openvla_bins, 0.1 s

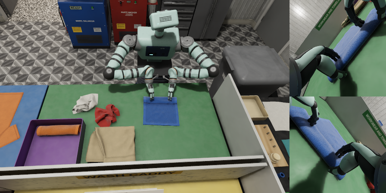R 49 -2 1378, -4 67 74, 18 73 -66, 43, tips 13 12 104, 18 67 105, 3 68 106. L 198 5 1397, -4 82 56, 13 -55 82, 45, tips 12 -11 104, 18 -69 106, 3 -69 105. Base. Camera 1953, 5 -58 -81

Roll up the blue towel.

128 129 129 118 128 128 143 128 128 128 128 128 128 128 128 128 128 128 128 128 128 128 159 128 128 128 128 128 128 128 128 128 128 128 128
